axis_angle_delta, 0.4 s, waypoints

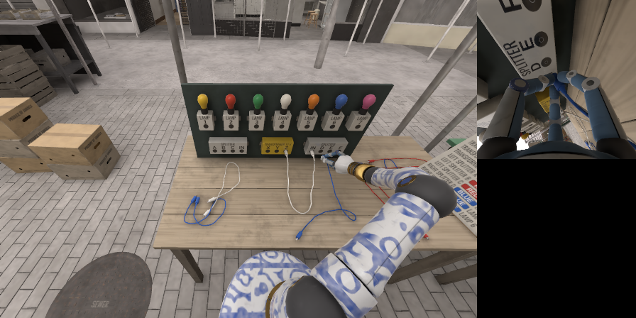R 673 -294 110, 83 34 -44, -56 53 -64, 10, tips 0 -12 145, 13 3 146, -14 4 146. Base. Head 0 46. Camera 20 151 774, 70 0 -72, 0 -100 0

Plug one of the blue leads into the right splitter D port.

position: 2.3 0.0 -0.5; rotation: 0.02 -0.52 -0.85 1.4; gripper: 0.0; thumb: 0.0 0.4 -0.1; index: -1.4 -0.6 -0.7; middle: 1.3 -0.6 -0.7
base: -0.1 0.0 0.0
